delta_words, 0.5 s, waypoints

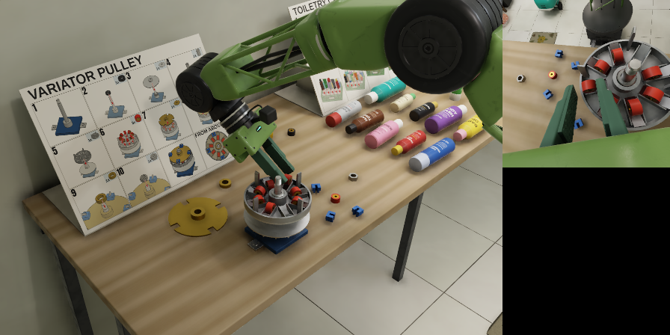R 72 598 809, 64 71 -30, -42 0 -91, 29. Base. Camera 1495, 0 58 82, 100 0 0

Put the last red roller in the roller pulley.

R right 21 up 30 away 12 tipaway 1 B501500500
